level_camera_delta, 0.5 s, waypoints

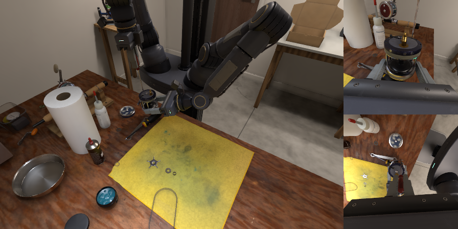R -133 345 637, 10 99 -2, 21 0 98, 11. L -89 521 606, -91 34 25, 27 0 96, 69. Base. Camera 594, 0 69 73, 100 0 0

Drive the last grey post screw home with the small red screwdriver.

R500506500500500500489 L500499500500500500490 B500500500
